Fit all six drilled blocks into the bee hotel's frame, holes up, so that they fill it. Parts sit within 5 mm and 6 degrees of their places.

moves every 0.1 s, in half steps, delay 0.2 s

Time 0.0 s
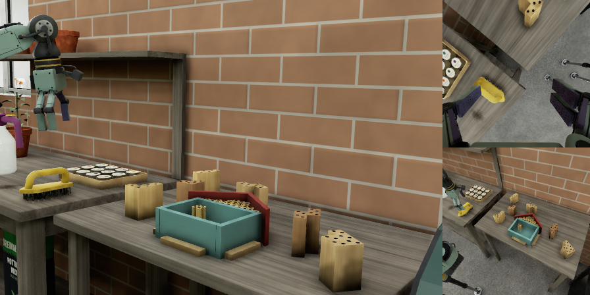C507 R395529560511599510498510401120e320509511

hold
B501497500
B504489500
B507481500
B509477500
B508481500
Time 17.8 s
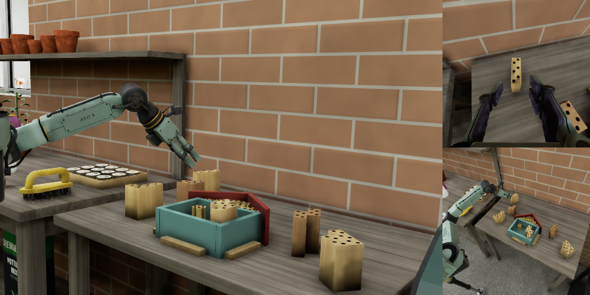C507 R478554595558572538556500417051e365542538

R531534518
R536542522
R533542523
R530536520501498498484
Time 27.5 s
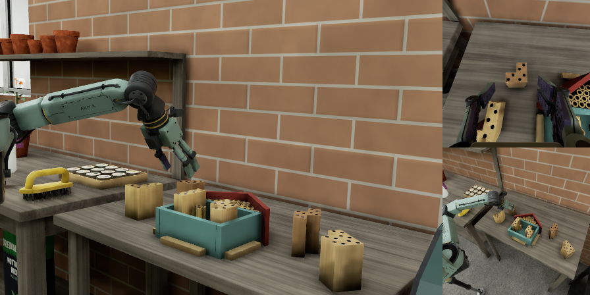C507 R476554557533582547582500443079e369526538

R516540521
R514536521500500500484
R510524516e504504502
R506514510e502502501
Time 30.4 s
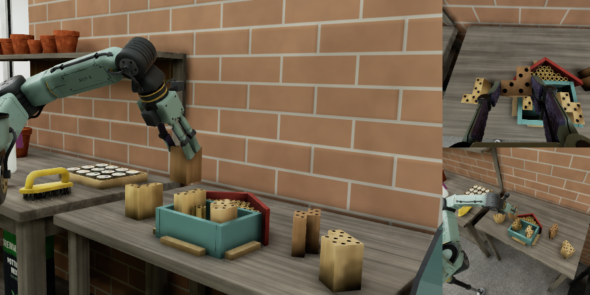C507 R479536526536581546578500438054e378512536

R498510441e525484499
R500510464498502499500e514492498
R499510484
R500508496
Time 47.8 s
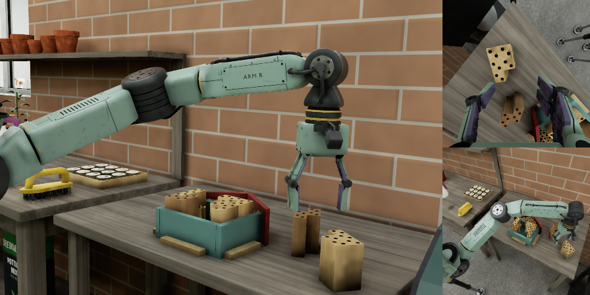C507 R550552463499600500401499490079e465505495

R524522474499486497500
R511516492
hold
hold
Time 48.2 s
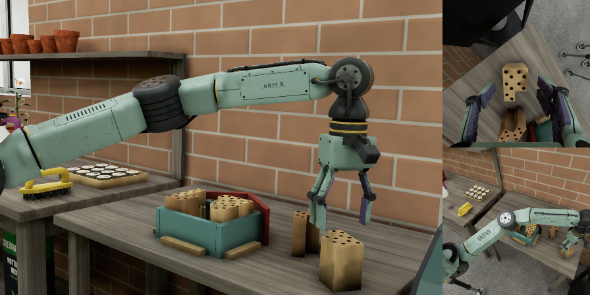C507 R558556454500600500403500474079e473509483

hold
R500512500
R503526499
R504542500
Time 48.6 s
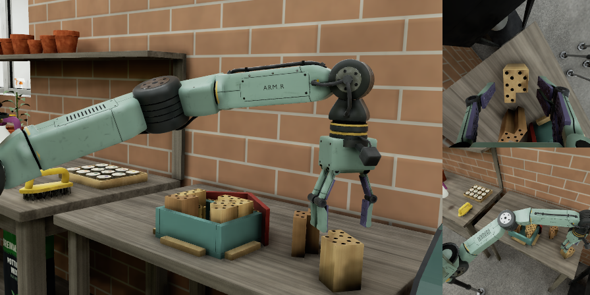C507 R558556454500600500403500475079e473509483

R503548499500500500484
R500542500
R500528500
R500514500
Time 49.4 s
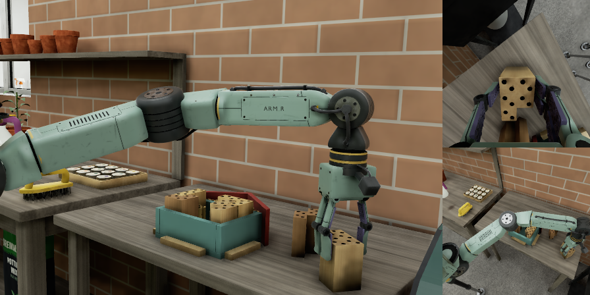C507 R558568454500600500403500475063e474514485

R500500500
hold
hold
hold
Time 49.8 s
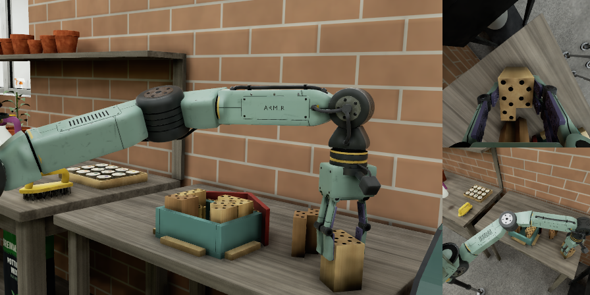C507 R558568454500600500403500475055e474514485

hold
hold
R500484500
R496466503500502500500
R489438508500512500500
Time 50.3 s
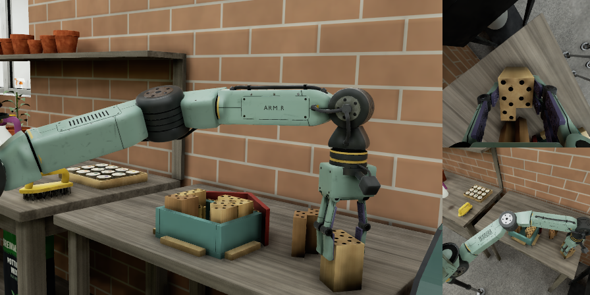C507 R558568454500600500403500475055e474514485

R479418516500522500500
R462412526500540500500e471456526
R450422538500554500500e461456543
R444440546499562502500e455466554
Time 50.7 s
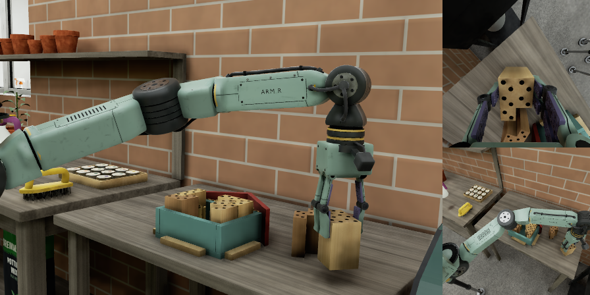C507 R556556455500600500401500483055e472509486

R442460545499564502500e454478557
R440472544499564502500e453484559
R440480544501564503500e455492554
R439484546501566503500e453496555
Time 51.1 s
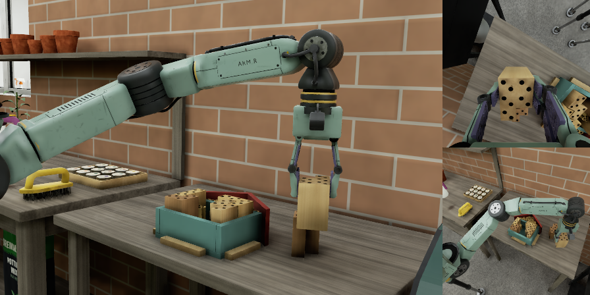C507 R544543464501600500404501527055e462501497

R442490545499564502500e451502554
R442494545499564502500e452506552
R439498546499566502500e450510551
R439500546499566502500e451514549
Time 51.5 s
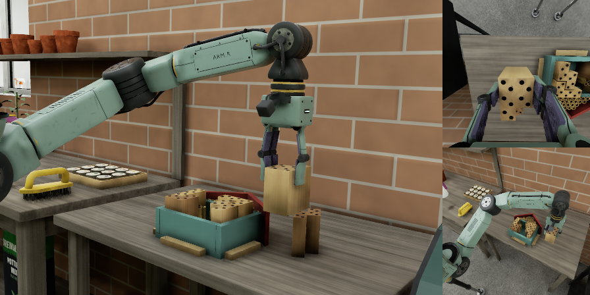C507 R532539474500600500427501568055e451500509

R442500545501564503500e450518547
R443500543502564501500e452518543
R442500545500564500500e450522542
R441500547499564502500e449524539
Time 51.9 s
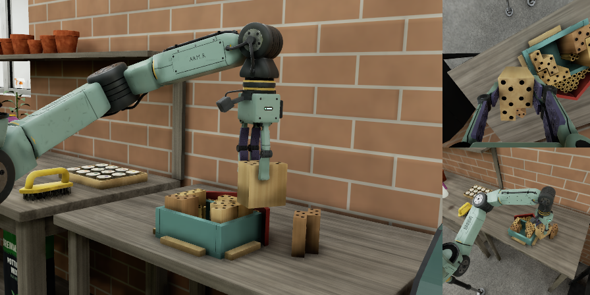C507 R519539483500600500467500594055e440503520

R442502545499564502500e451524536
R443502543499564502500e443510530
R443502543501562503500e437498524
R447502538502558501500e445506521
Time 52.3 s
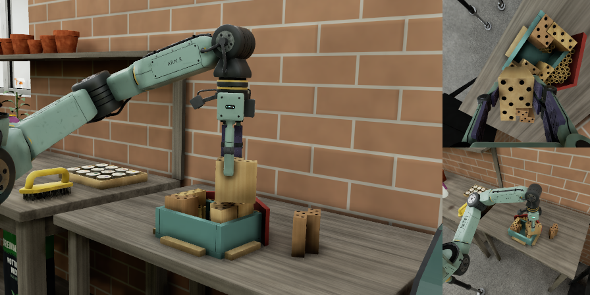C507 R506539493500600500515500599055e429508529

R454504533500552500500e449506517
R467506526499536502500e460496509
R479506516499522502500e471490504
R490506506500510500500
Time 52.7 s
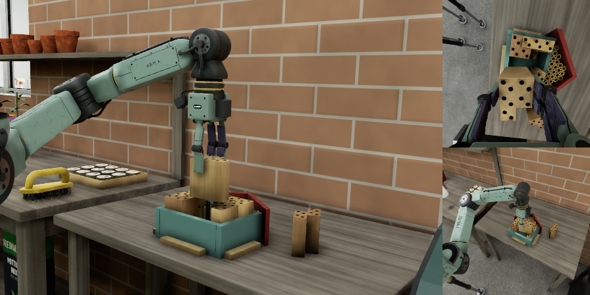C507 R495540501500600500556500583055e416509534

R497506501
hold
hold
hold
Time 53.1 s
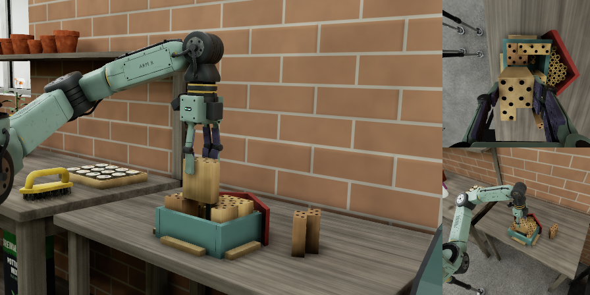C507 R492542503500600500564500577055e412508535

R499504502500502500500
R499508502
R499514502
R499516502
R501518503
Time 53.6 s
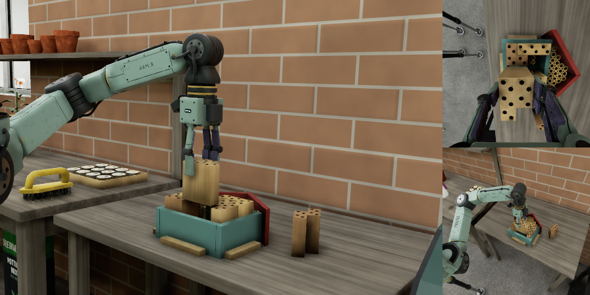C507 R492543504500600500564500576055e412509535

R502520501
R502520501
R502520501
R501518503
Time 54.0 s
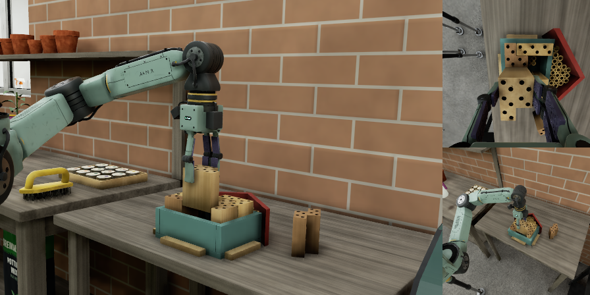C507 R492547504500600500564500577055e411511536

R499520502
R500526500e496506503
R501532498
R499538497
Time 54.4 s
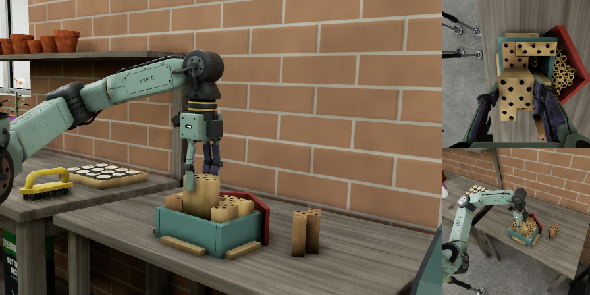C507 R492552504500600500564500576055e411514537

R498544499
R498540499
R500532500
R500522500
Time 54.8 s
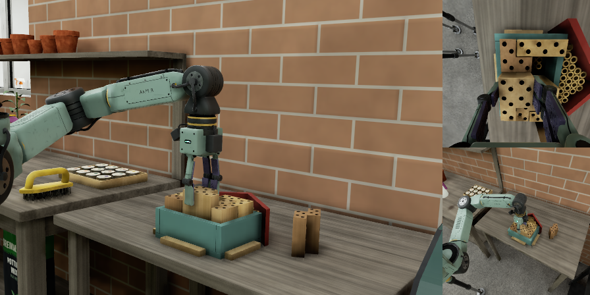C507 R492560504500600500564500577055e411518538

R500512500
hold
hold
R500500500500500500500
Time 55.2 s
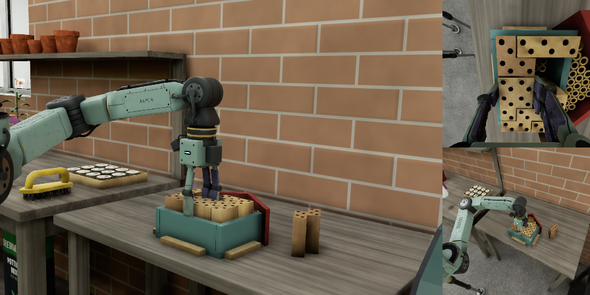C507 R492565504500600499564501577055e410520539

hold
hold
hold
hold
hold
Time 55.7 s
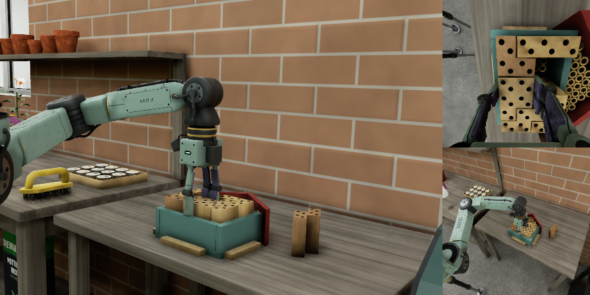C507 R492565504499600499564501577055e410521539

hold
hold
R500500500500500500510
R500500500500500500505
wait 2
R500498500500500500505
R500486500503500499500
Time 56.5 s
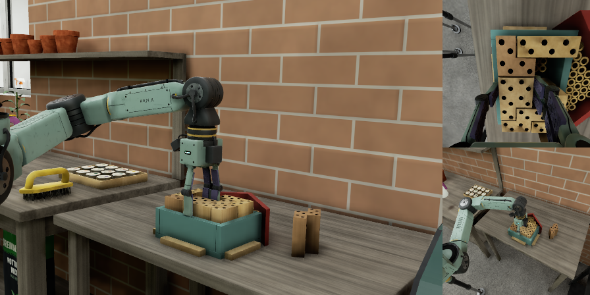C507 R492565504499600499564501577060e410521539

R503470499503502499500
R512444499500506500500
R530430499500514500500
R564446496500532500500e563474476
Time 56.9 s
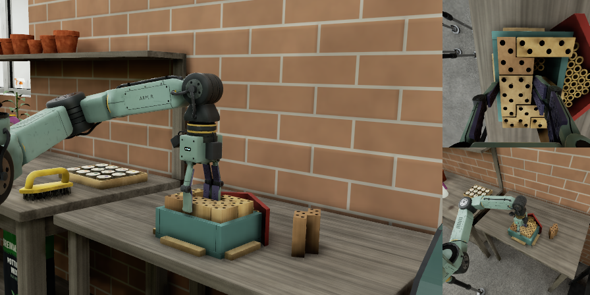C507 R492562504500600500565500576065e411519538

R597474495500548500486e589488469
R613492494500554500500e602502462
R615500493500556500500e604504453
R614502495501556498500
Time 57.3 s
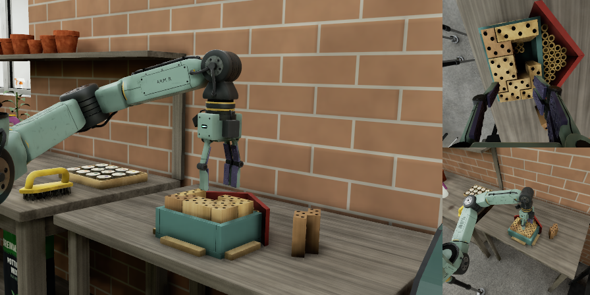C507 R505550503500600500580500560065e424514533

R613504494502556496500
R614506495502556496500
R612510495502554496500
R601516495504550497500
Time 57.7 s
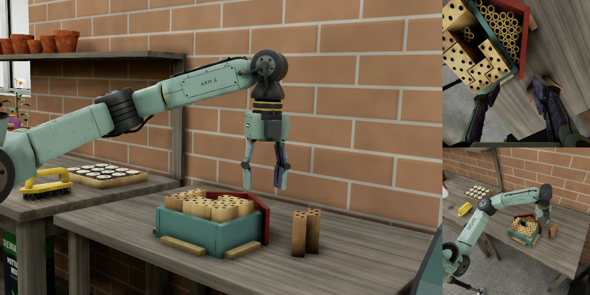C507 R529550502499600499597501523059e446516522

R585524495504544497500
R557526497501528498500
R531524500501514498500
R513514502
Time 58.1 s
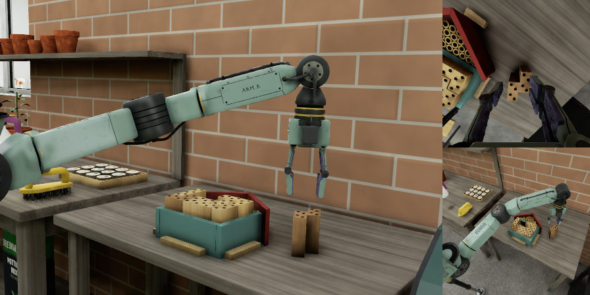C507 R551553501499600499599501486051e465517504

hold
hold
R504512502501502498500
R505528503e496510509
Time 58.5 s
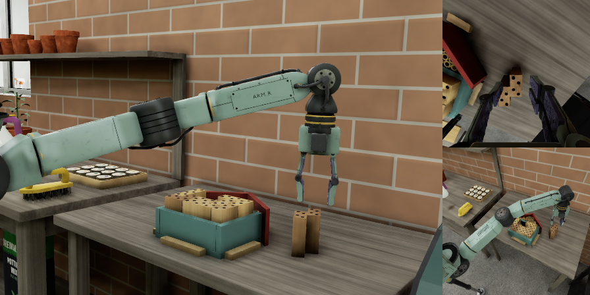C507 R555556501499600500598500480051e468519500

R506544501500504500500e498514508
R506552501500504500484
R504542500
R502528501
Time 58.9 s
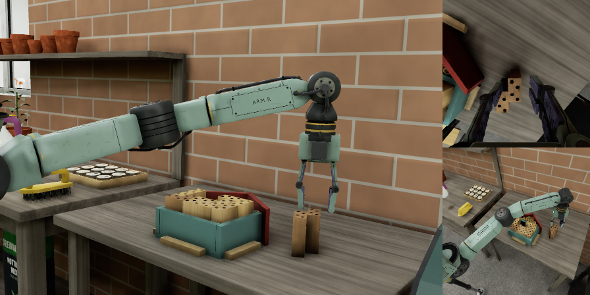C507 R556562501500600500598500478051e468521501

R500514500
hold
hold
R500498500500500500483
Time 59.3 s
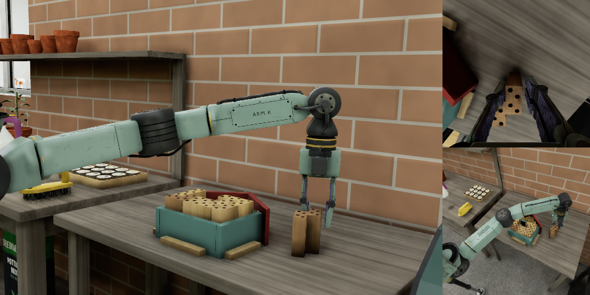C507 R556568501500600500597500477035e467524502

hold
R500500500
hold
hold
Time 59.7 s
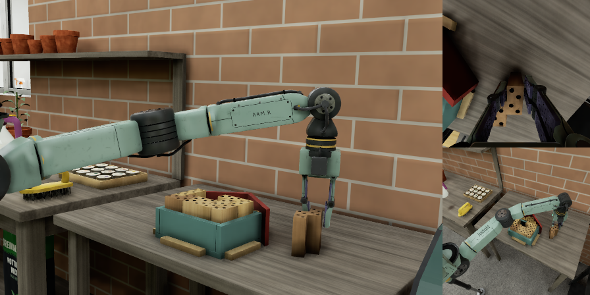C507 R556568501500600500597500477028e467524502

hold
hold
hold
R500500500500500500510
R500500500500500500506
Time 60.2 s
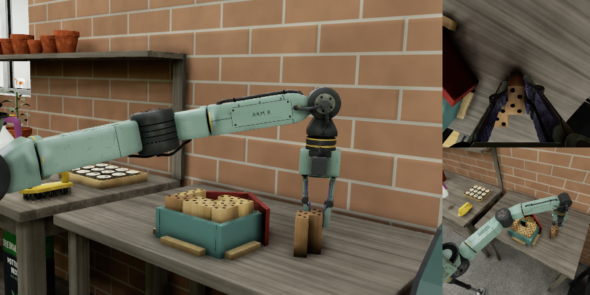C507 R556568501500600500597500477027e467524503

hold
hold
R501498498
R500494496
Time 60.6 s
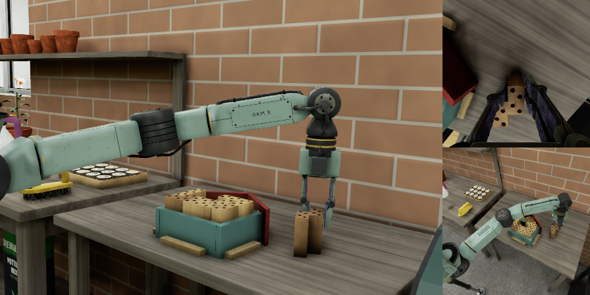C507 R556568501500600500597500477033e467524503

R498492495500500500485
R499494497
hold
hold
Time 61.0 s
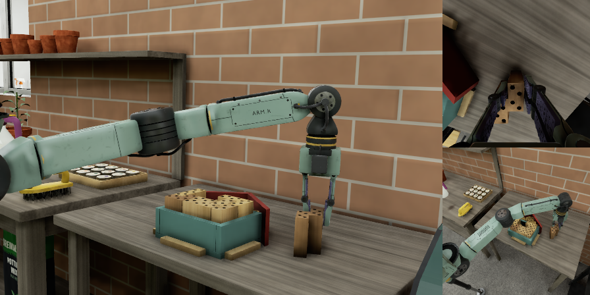C507 R556567500500600500597500477027e467524502

hold
hold
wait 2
R498486499
R497468501
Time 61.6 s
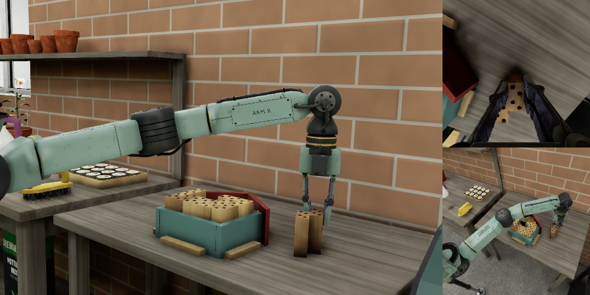C507 R556567500500600500597500477027e467524502

R492442503500496500500
R481422506500490500500
R465414512500482500500e475454514
R448416519500474500500e462454532
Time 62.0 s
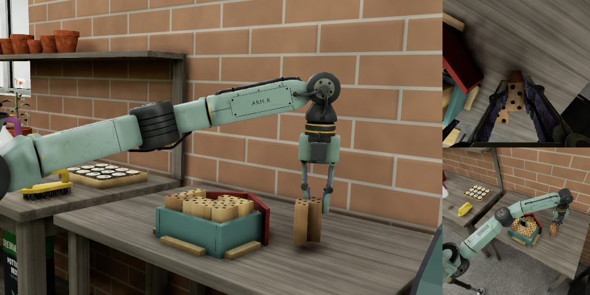C507 R555559501500600500598500479027e467521501

R430432528499464502500e445468551
R417448532497456501500e431476566
R408466537497452501500e420484572
R403480537499450502500e415490567
